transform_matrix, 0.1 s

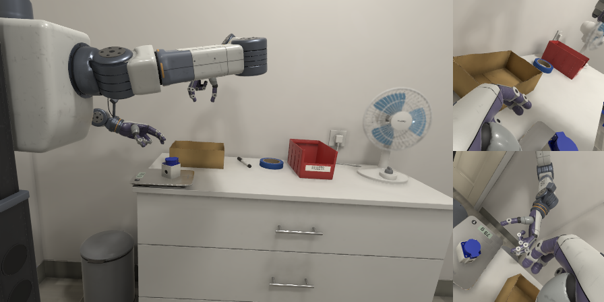R 490 -365 308, 7 -1 -100, -20 98 -2, 54, tips 15 12 124, 24 81 125, 6 81 125, -10 41 66, -22 39 60. L 438 -182 132, -41 -77 -50, -87 49 -3, 83, tips 15 2 124, 24 -96 125, 6 -95 125, -10 -40 66, -21 -39 60. Camera -580 -533 371, 97 6 -24, 8 -100 6
right matrix: -0.978 -0.197 0.068 0.490 -0.198 0.980 -0.005 -0.365 -0.065 -0.018 -0.998 0.308; gripper: 0.054; thumb: 0.015 0.012 0.124; index: 0.024 0.081 0.125; middle: 0.006 0.081 0.125; ring: -0.010 0.041 0.066; little: -0.022 0.039 0.060
left matrix: -0.266 -0.873 -0.409 0.438 -0.420 0.487 -0.766 -0.182 0.868 -0.032 -0.496 0.132; gripper: 0.083; thumb: 0.015 0.002 0.124; index: 0.024 -0.096 0.125; middle: 0.006 -0.095 0.125; ring: -0.010 -0.040 0.066; little: -0.021 -0.039 0.060

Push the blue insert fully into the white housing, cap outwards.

right matrix: -0.978 -0.197 0.068 0.489 -0.198 0.980 -0.006 -0.365 -0.065 -0.019 -0.998 0.309; gripper: 0.053; thumb: 0.015 0.013 0.124; ring: -0.010 0.040 0.065
left matrix: -0.265 -0.872 -0.411 0.439 -0.419 0.489 -0.765 -0.180 0.868 -0.031 -0.495 0.134; thumb: 0.015 0.003 0.124; middle: 0.006 -0.096 0.125
